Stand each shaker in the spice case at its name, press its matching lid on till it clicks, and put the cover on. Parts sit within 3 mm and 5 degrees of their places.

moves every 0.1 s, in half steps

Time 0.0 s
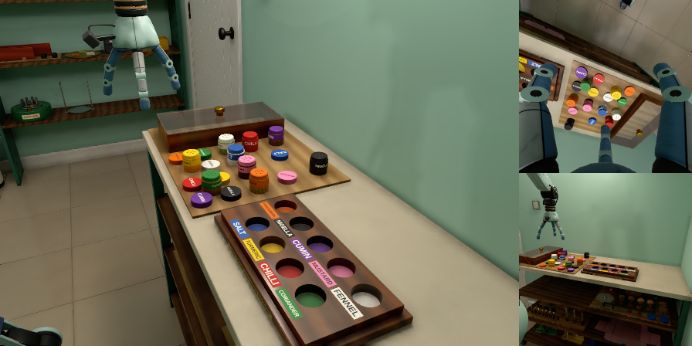C529 R437561447499600500470500595142t500418647i571541647m429541647e373460404

hold
B504501501
B514502504
B527504508
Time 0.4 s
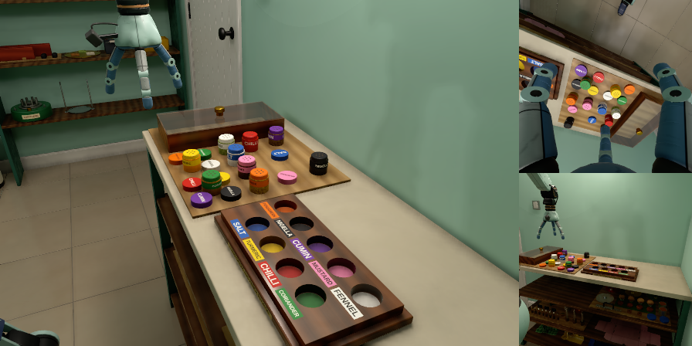C529 R439560449500600500469500595142t500418647i571541647m429541647e375460405

B540506512
B550508515
B557510517
B560511518
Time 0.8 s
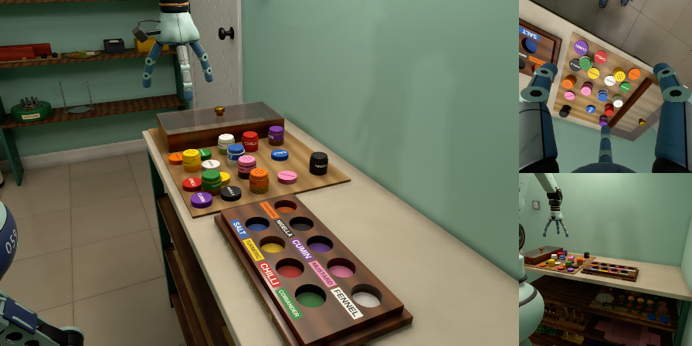C529 R457561465499600500465500594142t500418647i571541647m429541647e392460416

B559510518
B555509517
B549508515
B540507512
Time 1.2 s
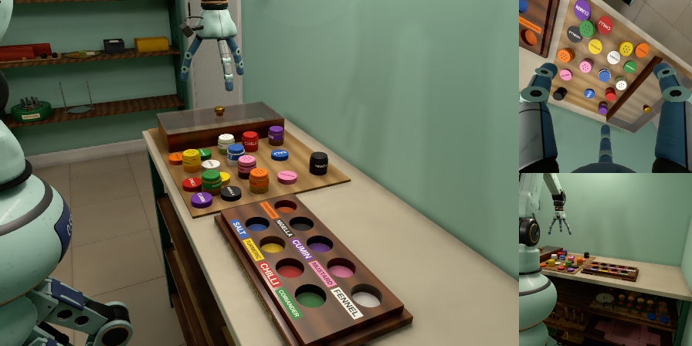C529 R474561481499600500460500592142t500418647i571541647m429541647e413460430

B529505508
B515503505
hold
hold
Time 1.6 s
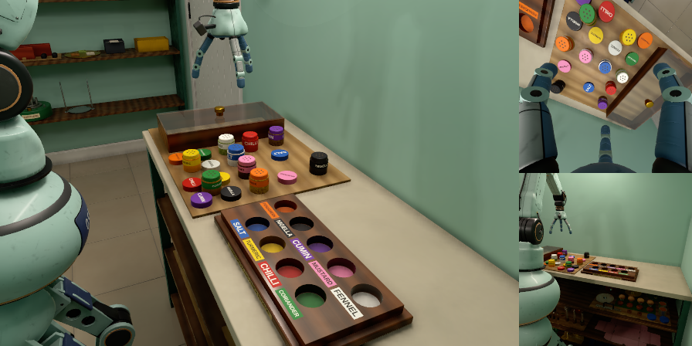C529 R479561486499600499459500591142t500418647i571541647m429541647e419460435

hold
hold
hold
hold
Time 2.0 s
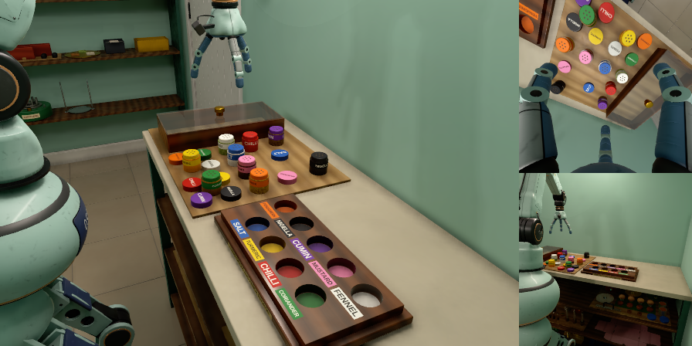C529 R478561486499600500459500591142t500418647i571541647m429541647e419460435

hold
R508514488500506500500t500505500i495497500m505497500
R517530477500512500500t500512500i490494500m510494500
R527548462500518500500t500511500i490494500m510494500
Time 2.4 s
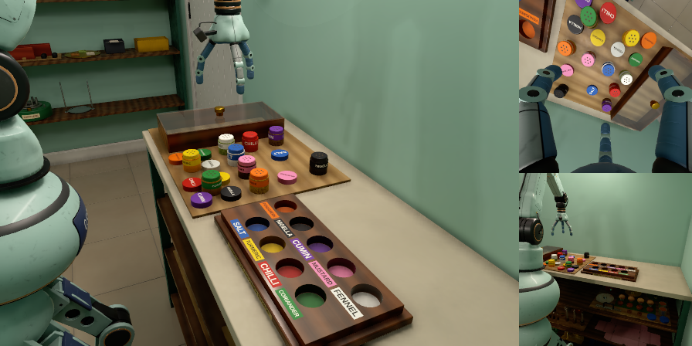C529 R480565482499600500465500594130t500427647i563536647m437536647e420461435

R533562449500524500500t500509499i491495499m509495499
R537568445500526500500t500506500i491495500m509495500
R538570443501528498500t500505500i490495500m510495500
R541572442501528498500t500506500i490494500m510494500
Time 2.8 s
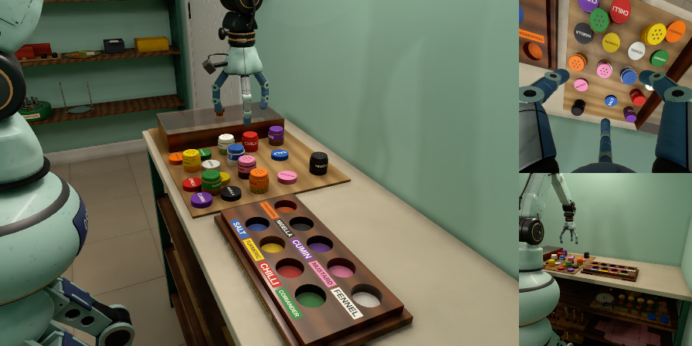C529 R488580470499600500485499599107t500435647i552530647m448530647e428465435

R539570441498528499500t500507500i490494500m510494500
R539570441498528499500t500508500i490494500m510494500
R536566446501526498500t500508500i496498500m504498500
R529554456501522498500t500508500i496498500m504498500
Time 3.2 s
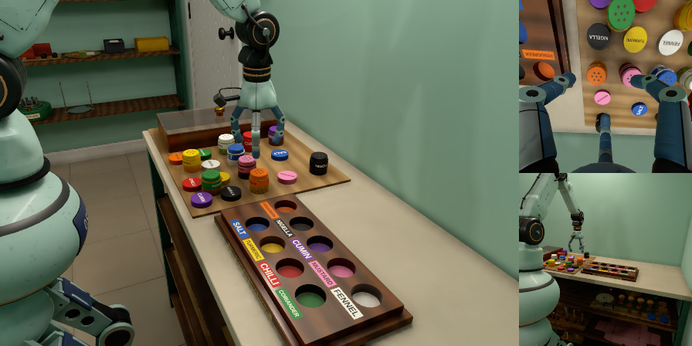C529 R497596458499600501505499600086t500445647i543525647m457525647e439471434

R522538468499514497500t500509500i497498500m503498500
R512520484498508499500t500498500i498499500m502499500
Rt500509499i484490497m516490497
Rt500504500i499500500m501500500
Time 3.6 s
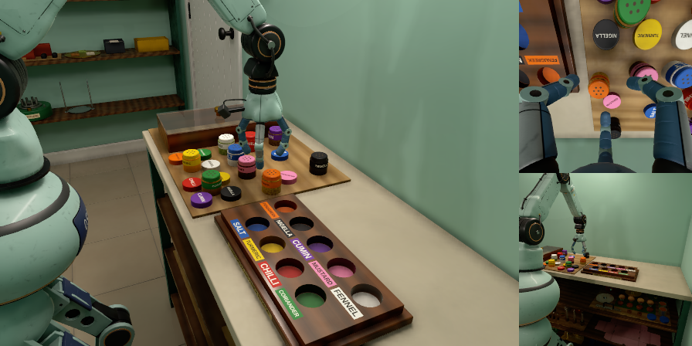C529 R499599455500600500511500599076t500449647i538522646m462522646e443474433

Rt500517498i483490496m517490496
R501500498t500500501i507504501m493504501
R511502496t500497500
R520504494
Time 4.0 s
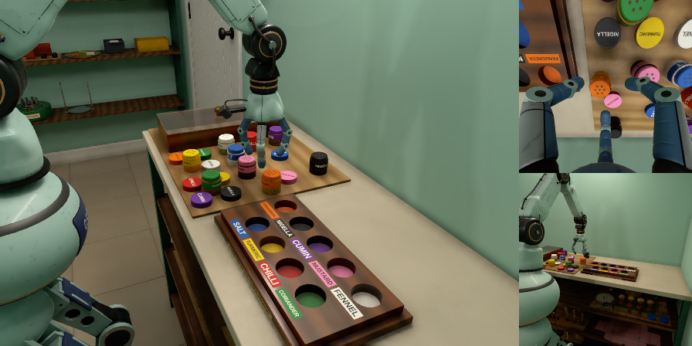C529 R500599454500600500511500599071t500455647i537521647m463521647e443475433

R526506492
R524506491
R513504495
R505500498
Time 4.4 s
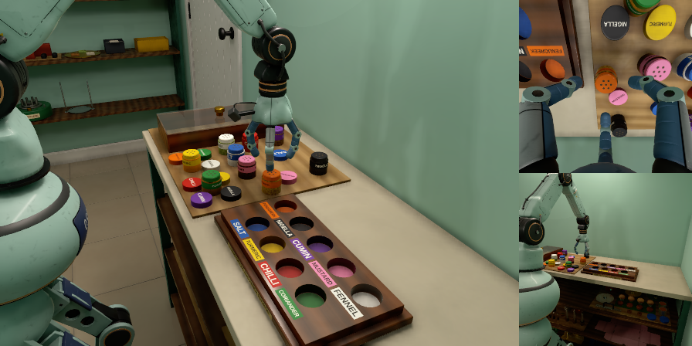C529 R505600453500600500511500599076t500454646i540523647m460523647e446477433

hold
hold
R500534500t500506500i495497500m505497500
R500564500t500512500i490494500m510494500
R502566501t500512500i490494500m511494500
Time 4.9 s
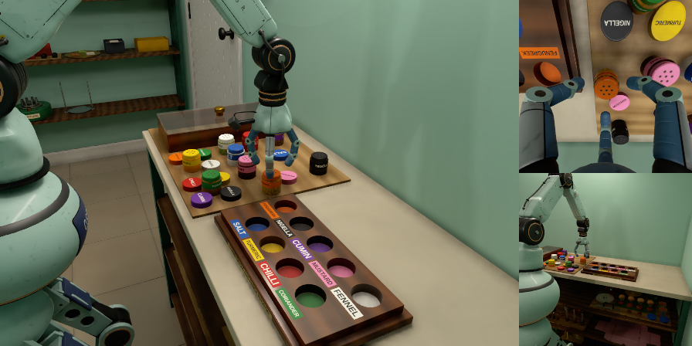C529 R504607453500600500511500599066t500459646i536521647m464521647e449481434

R502550501501500498500t500512500i489494500m511494500
R497530501t500506500i495497500m505497500
R498512499t500506498i491495497m508495497
Rt500512496i483490493m517490493
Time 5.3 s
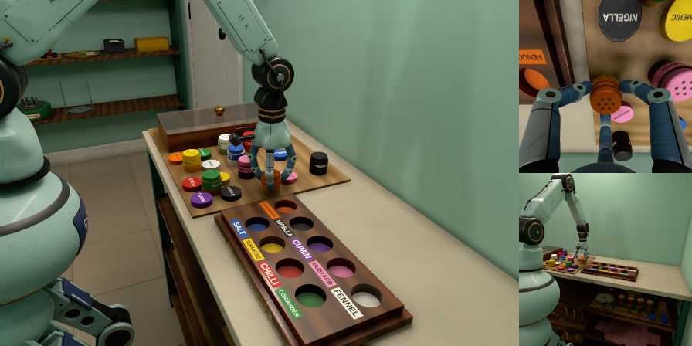C529 R504615453500600500511500599045t500470646i527515647m473515647e452485435

Rt500520492i474485487m526485487
Rt500520492i474486487m526486487
hold
R500496500
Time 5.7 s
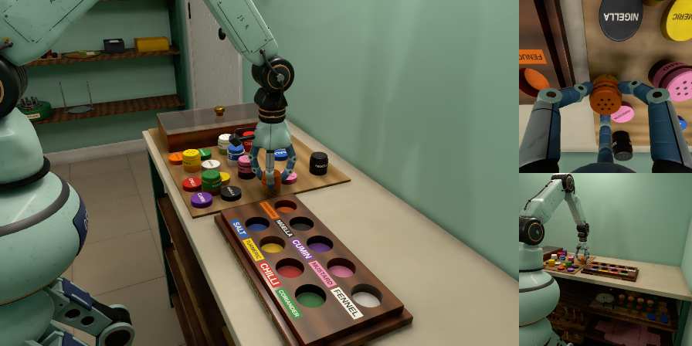C529 R505615453500600500511500599041t500472646i525514646m475514646e453485435

R500480500
R501460498
R503438488
R507422477
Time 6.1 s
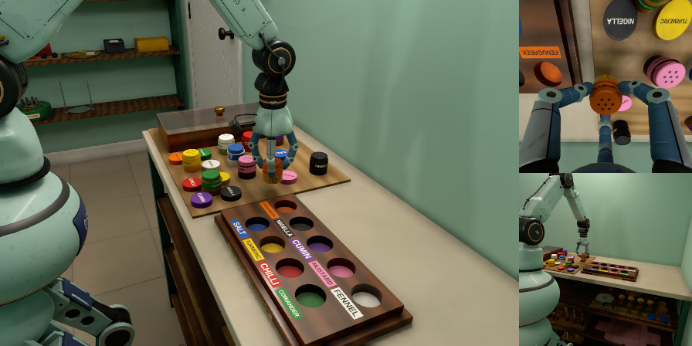C529 R505606452501600500511500599041t500472646i525514646m475514646e449480433

R513430453
R524448431
R529474416
R530494413
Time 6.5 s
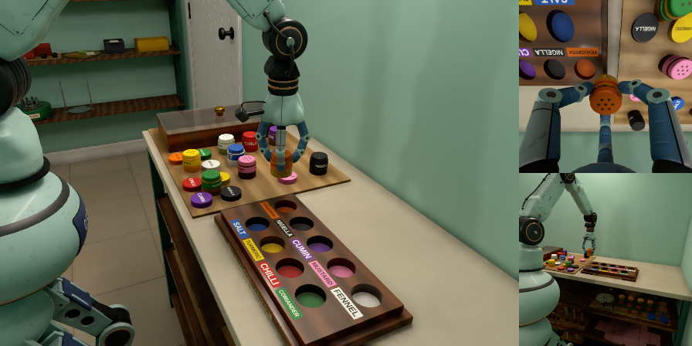C529 R510595436500600501511499599041t500472646i525514646m475514646e446474425

R525504428
R516506452
R507504475
hold
